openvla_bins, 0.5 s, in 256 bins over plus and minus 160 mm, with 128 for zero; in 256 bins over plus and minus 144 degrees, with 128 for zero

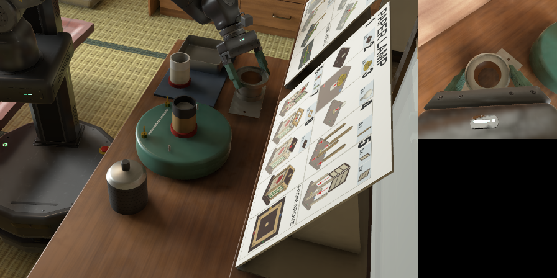R 119 -167 1316, 39 91 10, -79 39 -48, 93. Camera 849, 5 -73 -68

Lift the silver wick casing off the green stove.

127 144 142 128 128 128 195
